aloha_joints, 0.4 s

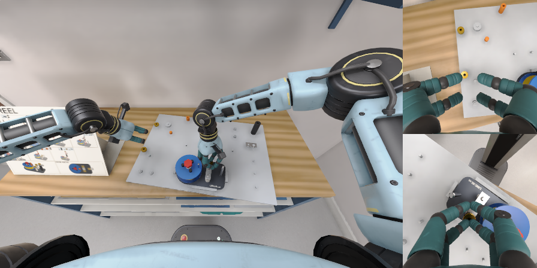R joints 109 13 -122 99 -62 71 136, 367 -39 97, -24 -12 -96, -45 89 0, 0, tips 19 -6 130, 19 7 130, -19 5 129, -19 -8 129. L joints 99 78 -106 128 -109 63 -51, 463 266 145, 42 -11 -90, -25 -97 0, 21, tips 19 18 109, 19 -18 109, -19 -19 109, -19 19 109. Torso joints 748. Base. Head 0 52. Camera 127 2 581, 62 0 -78, 0 -100 0
[1.733, 1.368, -1.851, 2.232, -1.899, 1.099, -0.883, 0.18, 0.019, 0.018, 0.109, 0.019, -0.018, 0.109, -0.019, -0.019, 0.109, -0.019, 0.019, 0.109, 1.898, 0.221, -2.121, 1.735, -1.078, 1.243, 2.369, 0.00, 0.019, -0.006, 0.130, 0.019, 0.007, 0.130, -0.019, 0.005, 0.129, -0.019, -0.008, 0.129, 0.748, 0.000, 0.000, 0.000, 0.001, 0.899]

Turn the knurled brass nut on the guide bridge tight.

[1.734, 1.372, -1.850, 2.236, -1.900, 1.100, -0.883, 0.18, 0.019, 0.018, 0.109, 0.019, -0.019, 0.109, -0.019, -0.019, 0.109, -0.019, 0.018, 0.109, 1.903, 0.172, -2.079, 1.788, -1.268, 1.348, 1.710, 0.00, 0.019, -0.005, 0.130, 0.019, 0.003, 0.129, -0.019, 0.003, 0.129, -0.019, -0.007, 0.129, 0.748, 0.000, 0.000, 0.000, 0.001, 0.899]
